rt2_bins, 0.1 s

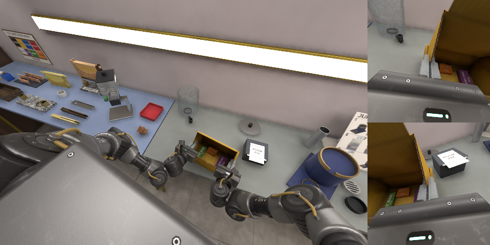R 543 22 108, 95 1 -30, 1 -100 1, 2. L 544 240 108, 96 -2 -29, -2 -100 -1, 2. Base. Camera 116 42 822, 55 35 -76, 54 -84 0

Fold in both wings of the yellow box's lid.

0 128 128 128 128 128 128 255 128 128 128 128 128 128 208 128 128 128
